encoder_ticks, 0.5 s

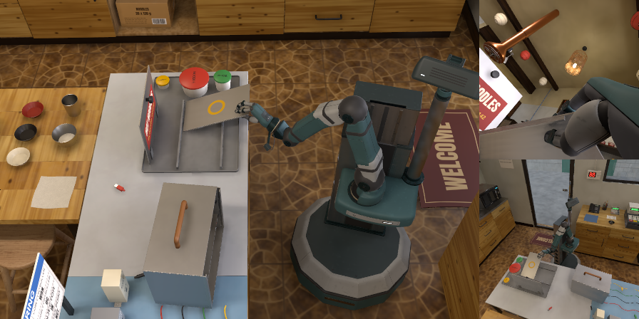R joints 104 13 135 -80 4, -57 -551 103, -19 -95 -25, -12 -24 96, 0, tips 14 33 123, 21 44 124, 5 48 124. Torso joints 339. Base. Camera 1365 -88 1775, -57 -19 -80, -27 96 -3
3229,2193,3579,1143,2093,0,14,33,123,21,44,124,5,48,124,339,0,0,2048

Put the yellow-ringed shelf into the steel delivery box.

3228,2191,3518,1048,2098,0,20,61,112,18,28,114,5,40,120,339,0,0,2048
